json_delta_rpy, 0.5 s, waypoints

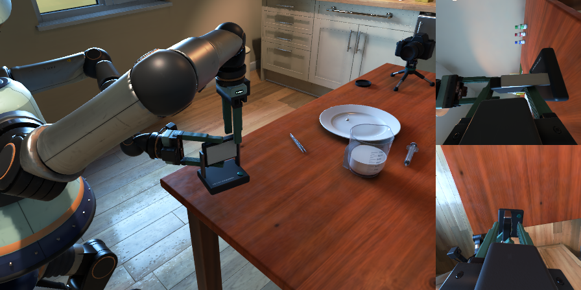R 469 -271 203, 3 2 -100, -28 -96 -3, 40. L 427 -263 165, 58 -81 -1, 0 1 -100, 60. Camera 4 -794 614, 53 66 -53, 76 -65 -5

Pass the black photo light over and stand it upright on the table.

{"right": {"position": {"x": 52.1, "y": -31.3, "z": -25.0}, "rotation": {"roll": 9.1, "pitch": -8.9, "yaw": -8.3}, "grip": 0.00}, "left": {"position": {"x": 62.9, "y": 12.1, "z": -45.0}, "rotation": {"roll": -0.3, "pitch": -0.3, "yaw": 9.2}, "grip": 0.62}}
